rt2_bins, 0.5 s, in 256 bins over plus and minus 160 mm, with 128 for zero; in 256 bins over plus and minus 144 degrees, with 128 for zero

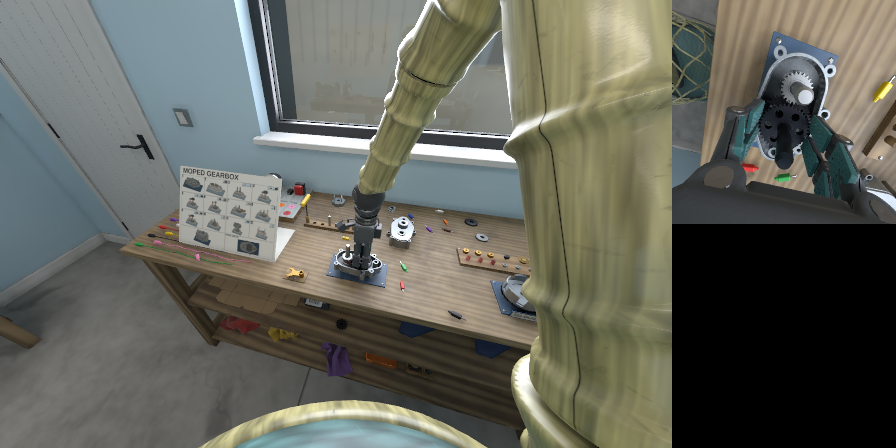R 638 -161 81, 1 0 -100, 94 -35 1, 60. Base. Camera 136 -11 618, 78 -10 -62, -13 -99 0

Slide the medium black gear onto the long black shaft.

0 127 128 120 128 128 128 140 128 128 128
